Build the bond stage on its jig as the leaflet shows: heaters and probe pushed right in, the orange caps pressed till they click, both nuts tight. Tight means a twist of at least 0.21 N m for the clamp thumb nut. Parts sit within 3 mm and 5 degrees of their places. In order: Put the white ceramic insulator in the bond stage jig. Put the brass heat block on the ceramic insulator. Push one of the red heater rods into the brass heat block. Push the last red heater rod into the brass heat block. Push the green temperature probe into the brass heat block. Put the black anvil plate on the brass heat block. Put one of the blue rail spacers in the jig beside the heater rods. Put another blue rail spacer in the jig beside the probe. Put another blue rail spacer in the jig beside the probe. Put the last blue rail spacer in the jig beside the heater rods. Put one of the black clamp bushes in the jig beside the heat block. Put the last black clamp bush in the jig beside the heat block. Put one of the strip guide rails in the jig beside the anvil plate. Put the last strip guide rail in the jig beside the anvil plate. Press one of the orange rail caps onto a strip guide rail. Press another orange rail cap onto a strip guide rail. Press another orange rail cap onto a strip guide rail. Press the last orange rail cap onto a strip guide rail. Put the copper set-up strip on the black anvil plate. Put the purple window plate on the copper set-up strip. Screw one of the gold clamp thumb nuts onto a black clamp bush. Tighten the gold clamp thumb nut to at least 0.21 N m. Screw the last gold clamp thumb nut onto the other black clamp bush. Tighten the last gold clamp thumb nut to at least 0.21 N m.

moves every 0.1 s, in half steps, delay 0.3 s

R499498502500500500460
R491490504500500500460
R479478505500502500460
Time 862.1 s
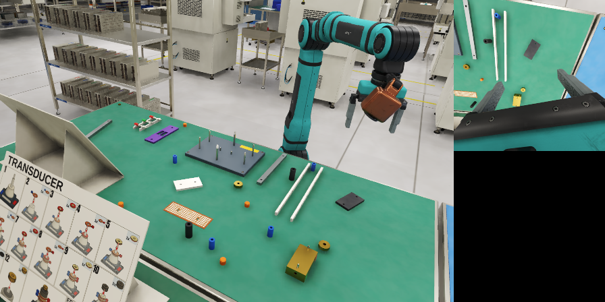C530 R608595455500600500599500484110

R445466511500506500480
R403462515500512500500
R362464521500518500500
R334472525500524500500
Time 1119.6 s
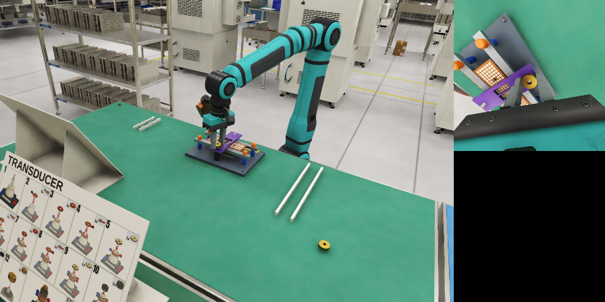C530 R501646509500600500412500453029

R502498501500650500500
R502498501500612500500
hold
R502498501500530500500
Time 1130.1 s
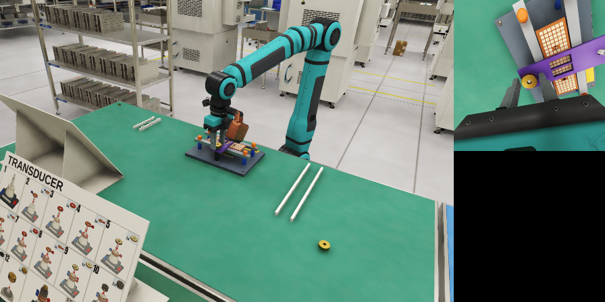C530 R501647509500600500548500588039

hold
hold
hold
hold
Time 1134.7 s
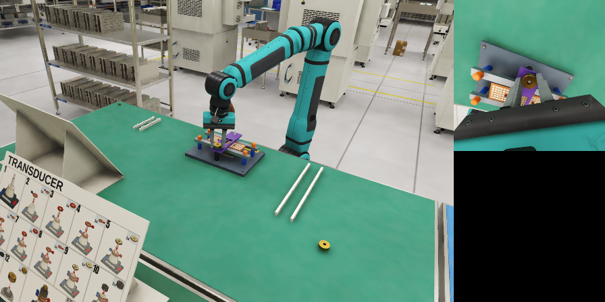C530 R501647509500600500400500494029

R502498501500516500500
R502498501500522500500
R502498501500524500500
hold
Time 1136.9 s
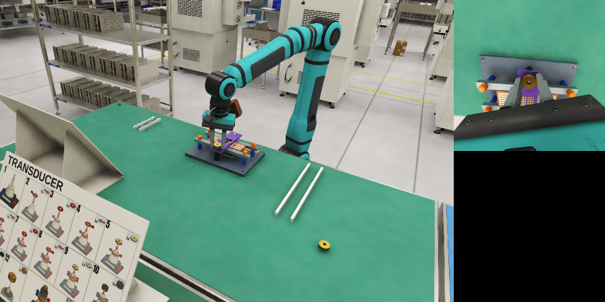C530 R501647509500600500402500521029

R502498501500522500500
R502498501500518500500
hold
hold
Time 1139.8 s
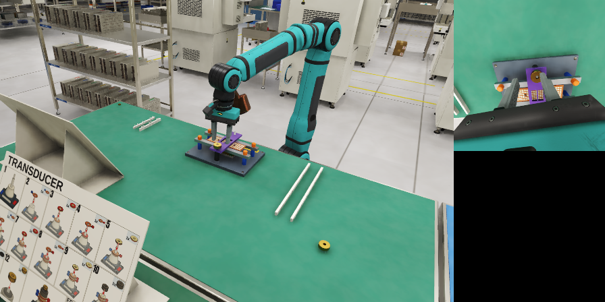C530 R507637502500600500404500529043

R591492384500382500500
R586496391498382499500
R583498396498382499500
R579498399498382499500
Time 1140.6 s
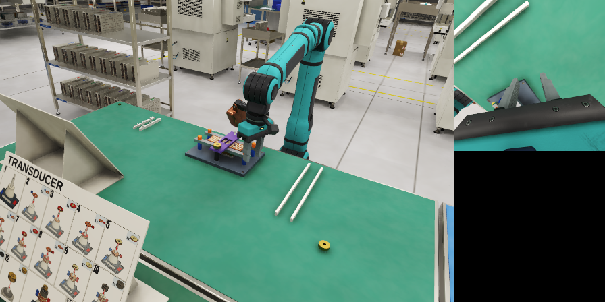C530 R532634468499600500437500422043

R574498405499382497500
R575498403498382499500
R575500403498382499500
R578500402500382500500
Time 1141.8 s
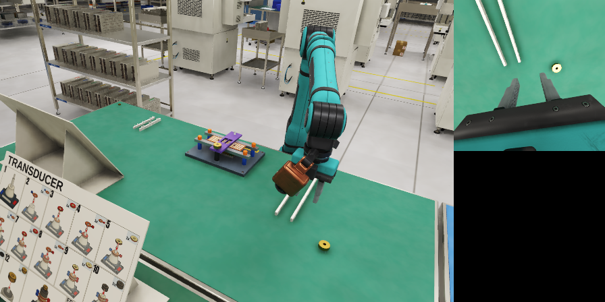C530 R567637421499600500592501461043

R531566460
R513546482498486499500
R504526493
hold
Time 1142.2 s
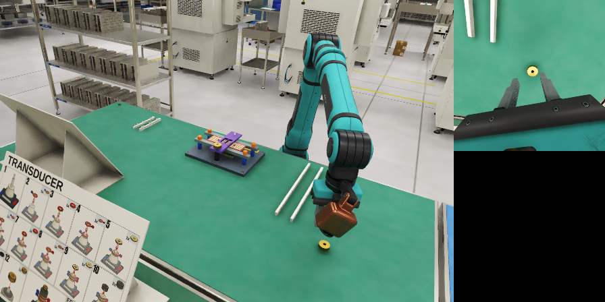C530 R577649408500600501600500498043

hold
hold
hold
hold
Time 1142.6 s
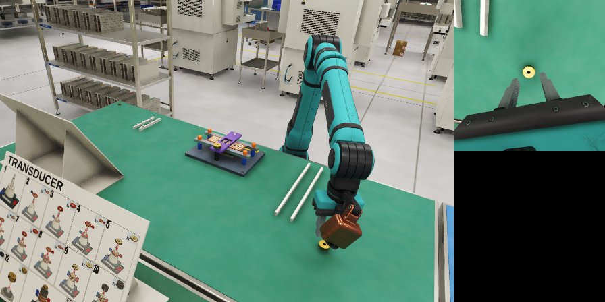C530 R578652407500600500600500500043

hold
R500516504
R500534504
R500548504
R498550504
R499544502
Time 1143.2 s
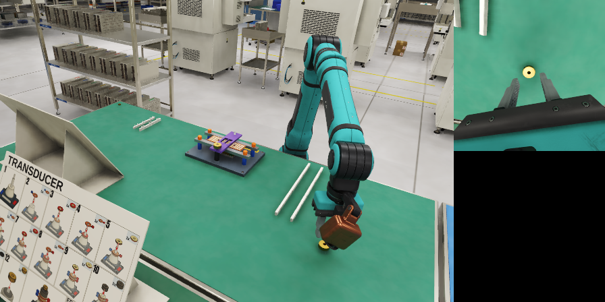C530 R578654408500600500600500500043

R499536502
R501524503
hold
hold
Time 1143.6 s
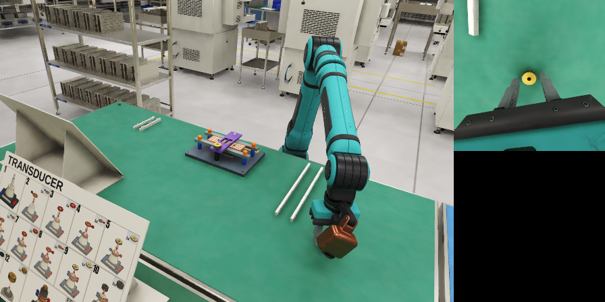C530 R578662408500600500600500500043

hold
R499498502
hold
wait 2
R499498502500500500460
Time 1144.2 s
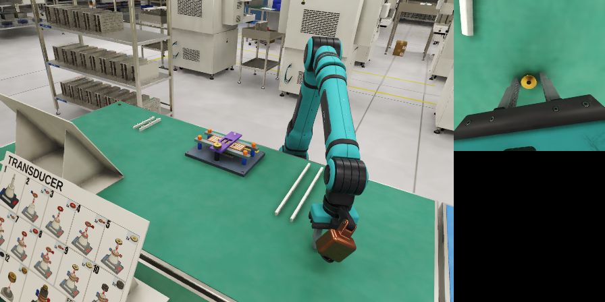C530 R578664408500600500600500500043

R499498502500500500460
R499498502500500500467
hold
R499488502
R501470503500498500500
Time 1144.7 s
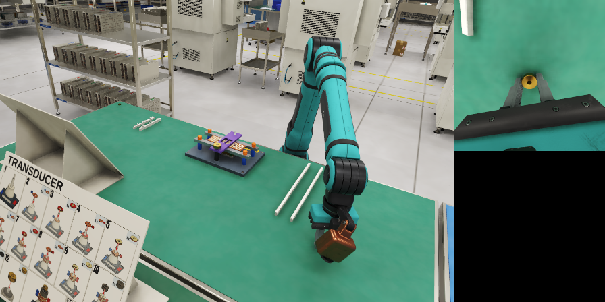C530 R577664408500600500600500500029

R496438512500492500500
R488402528500484500500
R474382556500474500500
R458382593500466500500
R445400624500458500500
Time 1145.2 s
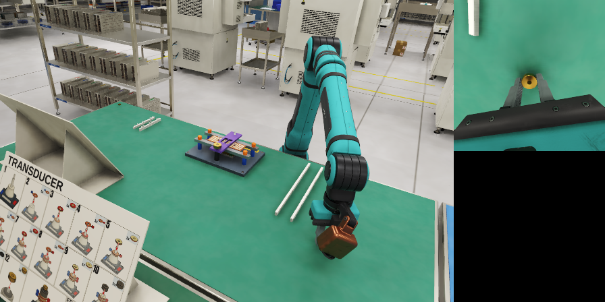C530 R577657409500600500600500503029

R436424647500452500500
R429448661500446500500
R426468667502442501500
R424482670502438501500
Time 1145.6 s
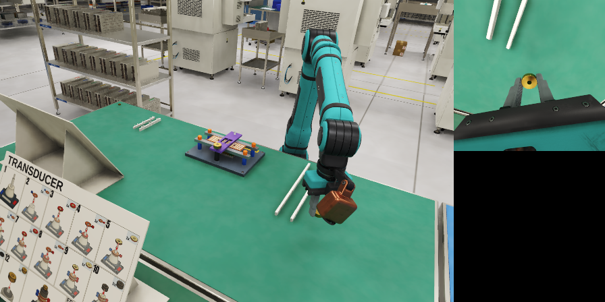C530 R570641424500600500597500522029

R424492672502434501500
R424496672502432501500
R425498673502432501500
R425498673502432501500
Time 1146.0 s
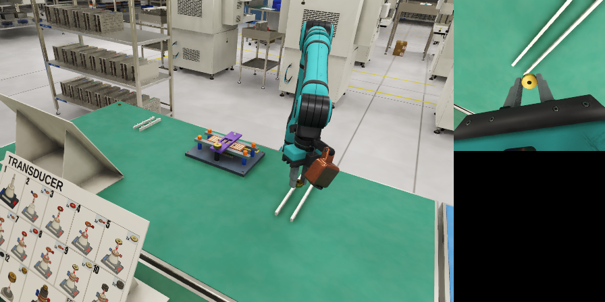C530 R559637449500600499586500552029

R424500675502432501500
R423500674502432501500
R423500674502434501500
R424498672502436501500
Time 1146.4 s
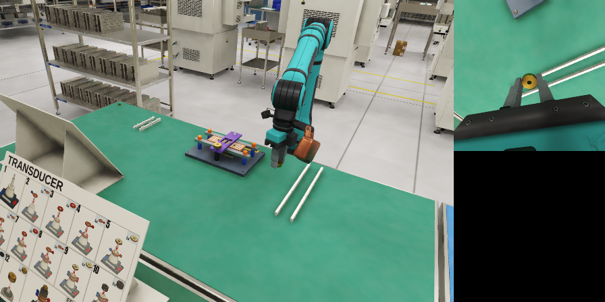C530 R547637475501600499562500578029

R425498673503440504500
R425500673503444504500
R425504673503448504500
R426508667504456502500
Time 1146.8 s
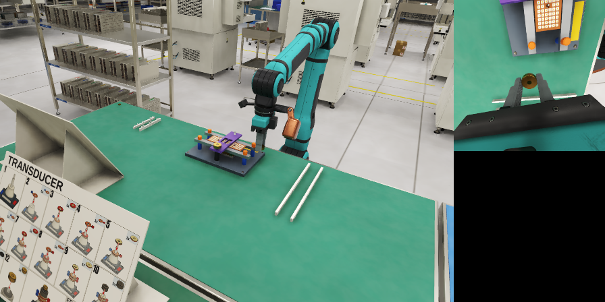C530 R536637500501600499532501595029

R430512659504462502500
R440514635504474502500
R456518603504484502500
R472516566
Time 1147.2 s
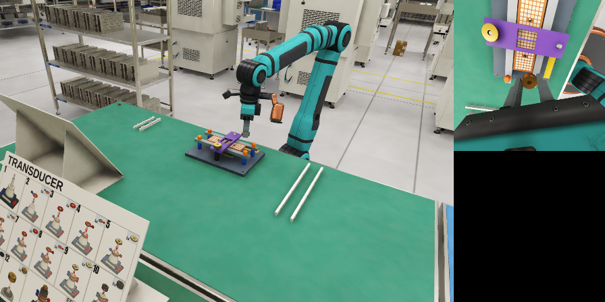C530 R525638525500600499507501600029

R484514537
R491510518
R496506509500500500500
hold
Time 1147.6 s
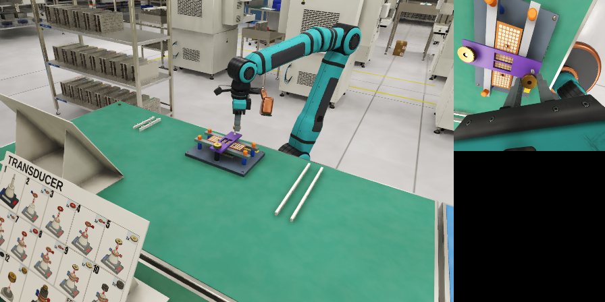C530 R519641538500600500500500600029

hold
hold
hold
hold
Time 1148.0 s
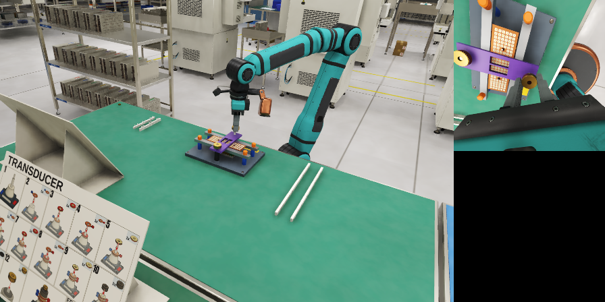C530 R519642539500600500500500600029

R502500501
R502504501
R502508501
R502512501
R501514503
R501516503
R501498503
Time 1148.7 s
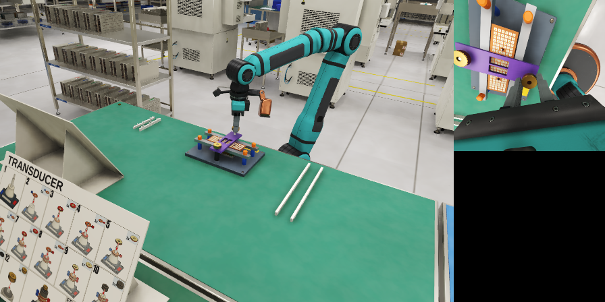C530 R519643539500600500500500600029

hold
hold
hold
hold
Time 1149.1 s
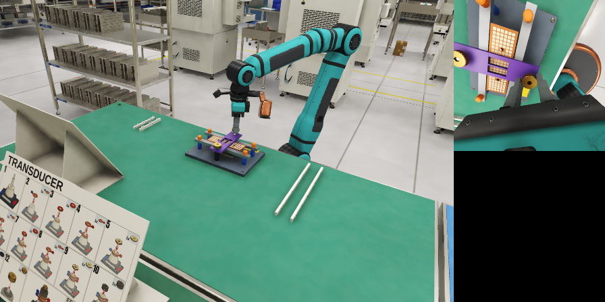C530 R519644539500600500500500600029

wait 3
R504498502
R502500501
R498500499
R497500501
R498498504
R502498505
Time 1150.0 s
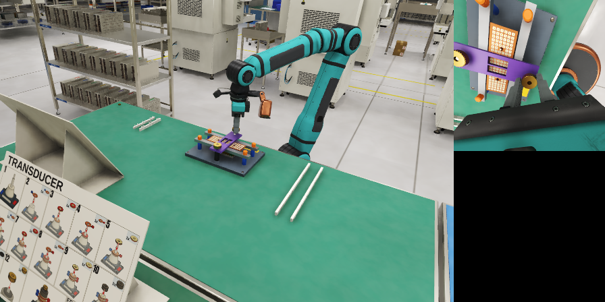C530 R519644539500600500500500600029

R503498499
R501498498
R497500501
R497500505
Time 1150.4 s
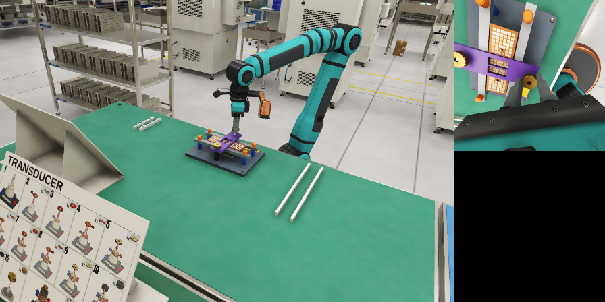C530 R519644539500600500500500600029

R500502504
R501504503
R502508501
R502508501
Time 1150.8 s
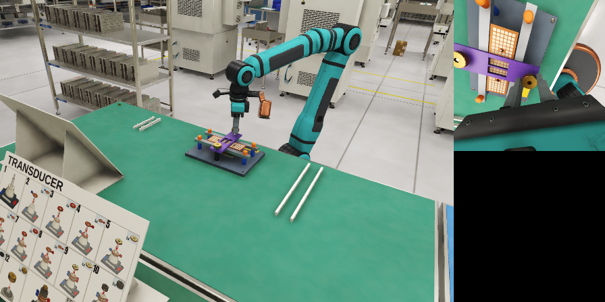C530 R518644539500600500500500600029

hold
hold
R502500501500508500500
R502500501500544500500
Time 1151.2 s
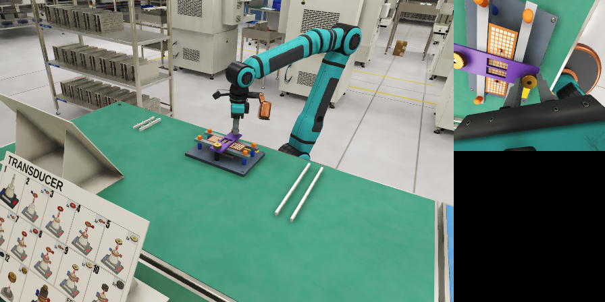C530 R518646539500600500500500600030

R502500501500588500500
R502500501498624499500
R502500501498642499500
R502500501497650501500
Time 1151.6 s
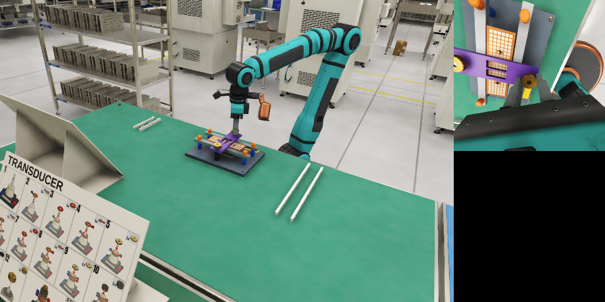C530 R518646539500600500517500599029

R502500501497652501500
R502500501497656501500
R502500501497658501500
R502500501497660501500
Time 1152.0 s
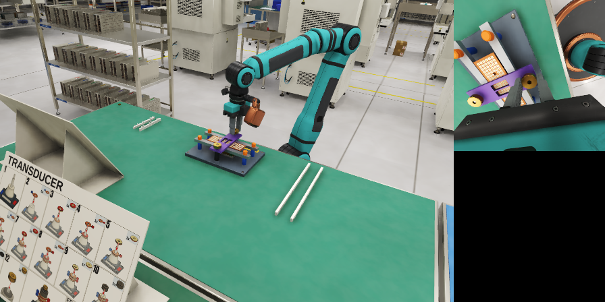C530 R518646539500600500579500561029

R502500501499662502500
R502500501500662500500
R502498501500662500500
R501498503499662502500
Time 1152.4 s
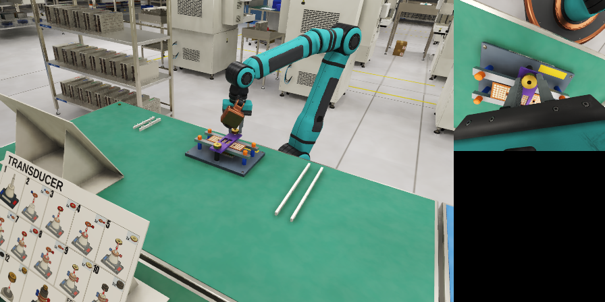C530 R518646539500600500599500483029

R501498503499662502500
R501498503499662502500
R501498503500662500500
R502498501500660500500
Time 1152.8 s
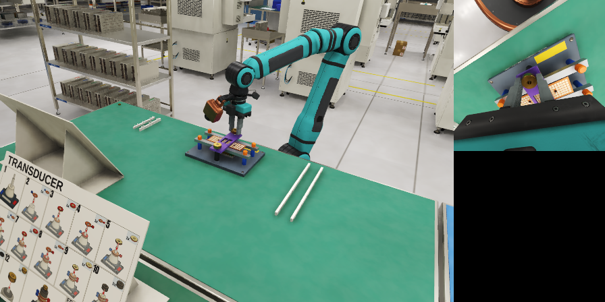C530 R518646539500600500553500415029

R502498501498658499500
R502498501498656499500
R502498501498658499500
R502498501498658499500
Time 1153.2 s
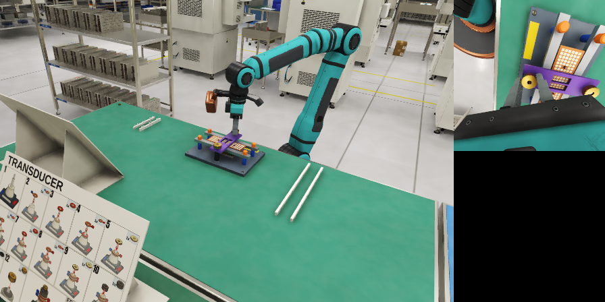C530 R518646539500600500473500404029

R502498501500656500500
R502498501500654500500
R504498502500654500500
R504498502497654501500
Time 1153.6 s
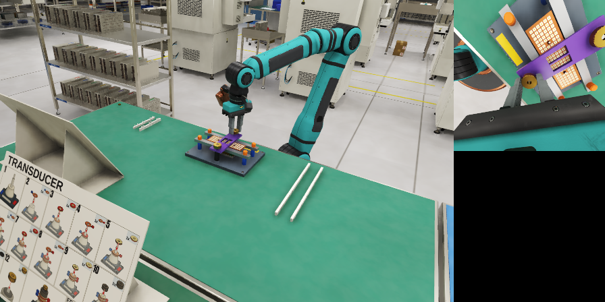C530 R518646539500600500411500455029

R502498501497654501500
R502498501497636501500
R502498501500596500500
hold
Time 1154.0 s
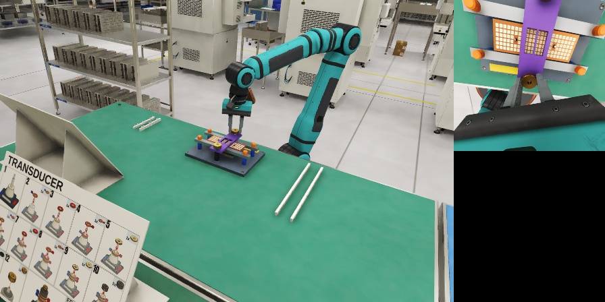C530 R518646539500600500405500533029

hold
hold
hold
hold
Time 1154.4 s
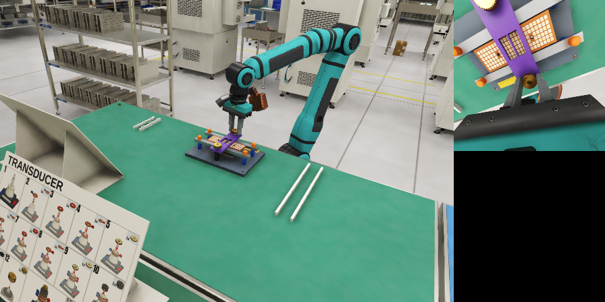C530 R518646539500600500426500568029

R502498501500454500515
R502498501500408500509
R502498501500366500500
R501498503500350500500
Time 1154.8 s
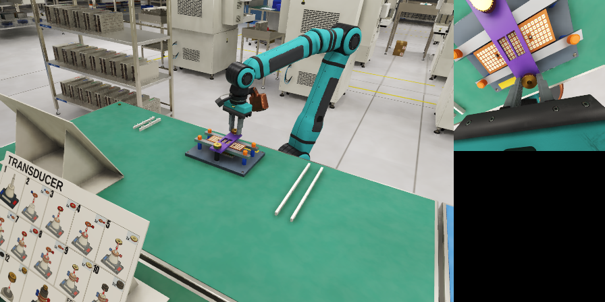C530 R518646539500600500425500566029

R501498503500344500500
R501498503502342501500
R499498502502342501500
R499498502502342501500
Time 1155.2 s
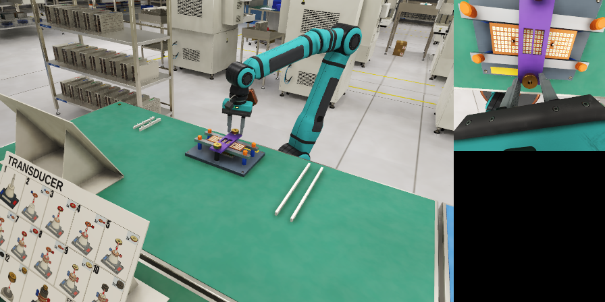C530 R519646539500600500400500501038

R500498500500342500500
R502498501500342500500
R502498501500340500500
R501498503500340500500
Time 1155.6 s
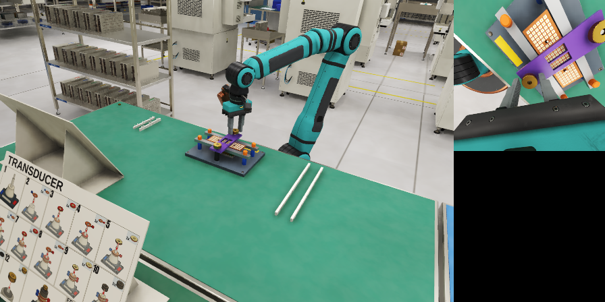C530 R518646539500600500432500427038

R501498503500342500500
R501498503500342500500
R501498503500342500500
R501498503500342500500
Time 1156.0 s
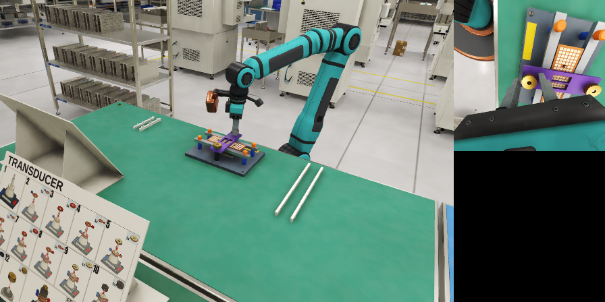C530 R519646539500600500508500400038

R501498503500342500500
R499498502500342500500
R499498502500342500500
R499498502500342500500
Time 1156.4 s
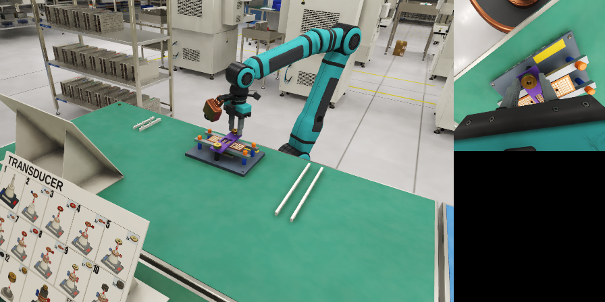C530 R519646539500600501579500438038

R501498503500342500500
R501498503500342500500
R501498503501342498500
R500498500501340498500
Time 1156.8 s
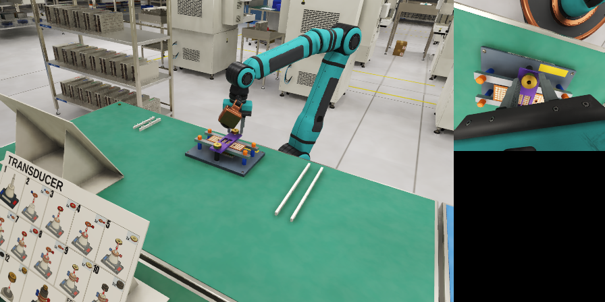C530 R518646539500600500599500516038

R500498500501340498500
R500498500501342498500
R501498503500342500500
R501498503500350500500
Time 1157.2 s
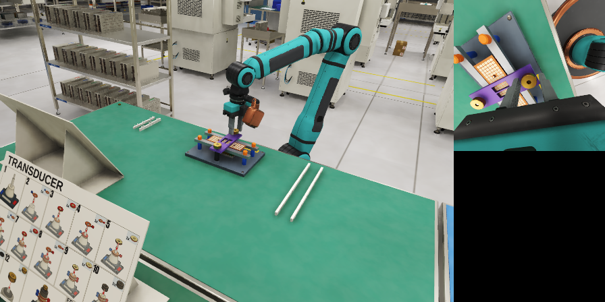C530 R519646539500600500554500584038

R501498503500388500500
R499498502502432501500
hold
hold
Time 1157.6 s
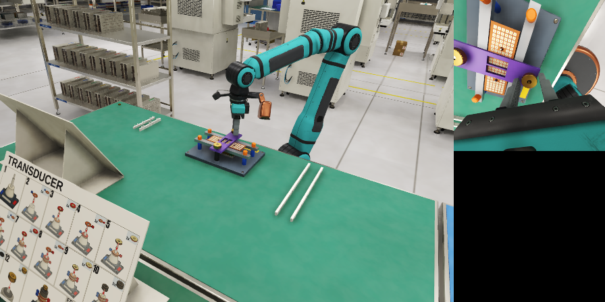C530 R519646539500600499480501598038

hold
hold
R502498501498546499462
R502498501498592499500
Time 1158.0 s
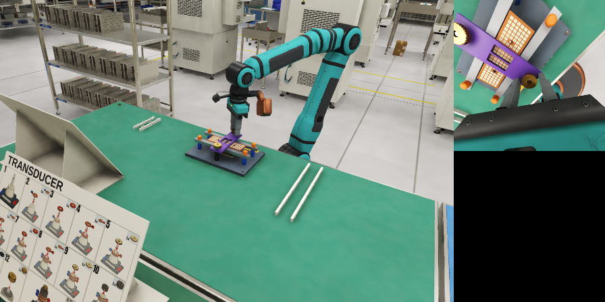C530 R518646539500600500467500594038

R501498503498632499500
R502498501498650499500
R502498501498656499500
R502498501498658499500
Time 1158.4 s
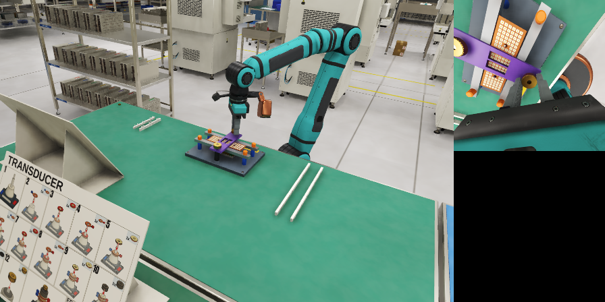C530 R518646539500600500500500600029

R502498501497658501500
R502498501497658501500
R502498501499658502500
R502498501499660502500
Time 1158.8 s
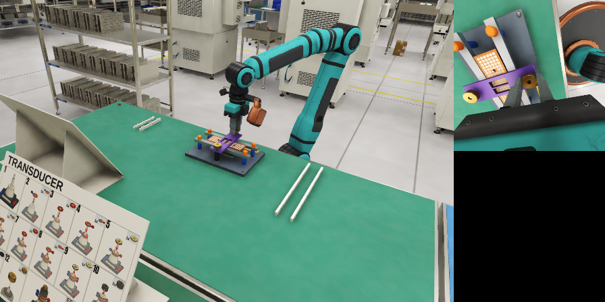C530 R518646539500600500573500568029

R502498501499660502500
R502498501499660502500
R502498501499658502500
R502498501499658502500
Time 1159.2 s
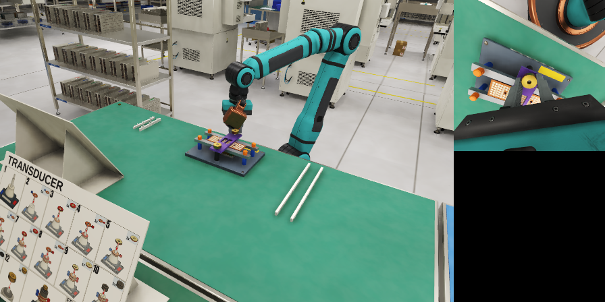C530 R518646539500600500600500492029

R502498501499658502500
R502498501499658502500
R502498501499658502500
R502498501499658502500
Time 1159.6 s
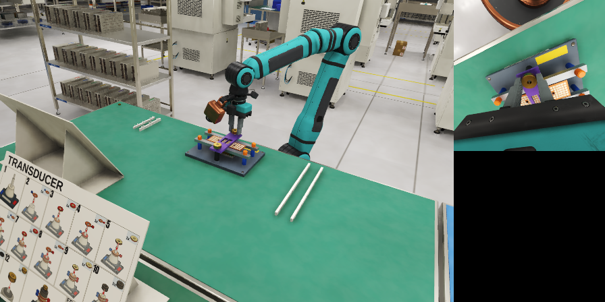C530 R518646539500600500561500421029

R502498501500658500500
R502498501498660499500
R502498501498660499500
R502498501498660499500
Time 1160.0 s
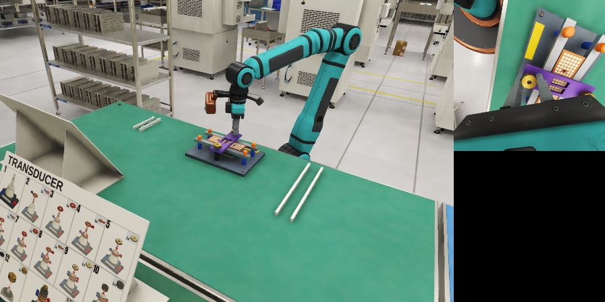C530 R518646539500600500484500401029

R502498501498658499500
R502498501498658499500
R502498501498658499500
R502498501500658500500
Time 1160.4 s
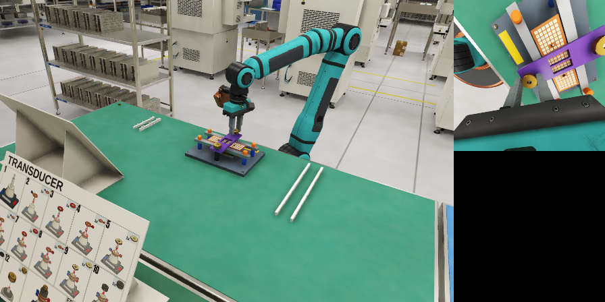C530 R518646539500600500416500446029

R502498501500658500500
R502498501500650500500
R502498501498612499500
R502498501497568501500
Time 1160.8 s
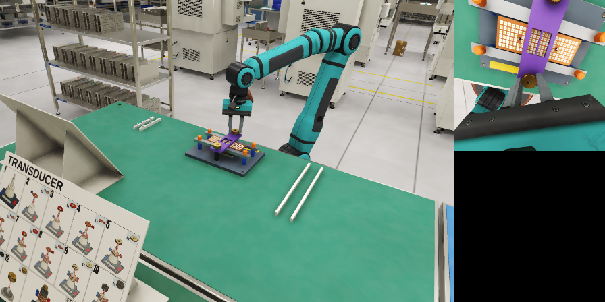C530 R518646539500600500403500525029

hold
hold
R502498501500504500500
hold
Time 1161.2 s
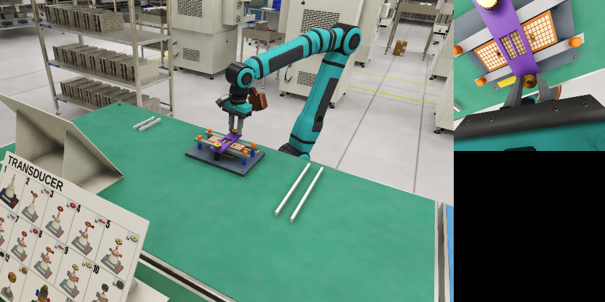C530 R518646539500600500426500567029

hold
hold
R502498501500452500514
R502498501500406500509
R501498503500366500500
